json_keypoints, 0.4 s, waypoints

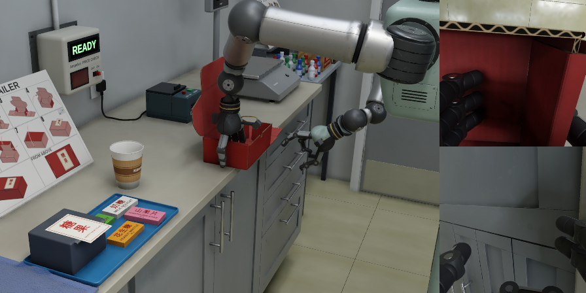R 444 -267 833, 78 13 -62, 62 2 78, 86, tips 0 -53 145, 23 51 146, 0 51 147, -23 -22 97. L 552 59 921, 0 0 -100, -4 100 0, 59, tips 0 39 145, 23 -37 147, 0 -37 147, -23 -38 147. Base. Camera -89 1514 1598, 39 -84 -37, -90 -43 2
{"right": {"points": [350.8, -283.2, 906.7, 411.2, -268.3, 791.2, 476.8, -266.5, 874.2], "thumb": [0.0, -52.8, 145.1], "index": [23.0, 50.9, 146.4], "middle": [0.0, 50.7, 146.8], "ring": [-23.0, -21.5, 97.1]}, "left": {"points": [552.2, 59.3, 1040.6, 550.9, 98.5, 920.5, 553.8, 19.6, 920.7], "thumb": [0.0, 39.3, 144.6], "index": [23.0, -37.5, 146.6], "middle": [0.0, -37.4, 146.6], "ring": [-23.0, -37.7, 146.7]}, "base": [0.0, 0.0, 0.000]}

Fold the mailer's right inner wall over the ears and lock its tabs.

{"right": {"points": [381.8, -281.6, 899.3, 445.6, -267.2, 785.5, 509.0, -266.0, 870.9], "thumb": [0.0, -52.3, 145.0], "index": [23.0, 51.2, 146.4], "middle": [0.0, 51.4, 146.8], "ring": [-23.0, -21.3, 96.9]}, "left": {"points": [552.6, 57.5, 1033.0, 550.3, 100.5, 913.8, 553.6, 18.9, 912.3], "thumb": [0.0, 39.9, 144.5], "index": [23.0, -38.6, 146.8], "middle": [0.0, -40.1, 147.5], "ring": [-23.0, -38.4, 147.5]}}
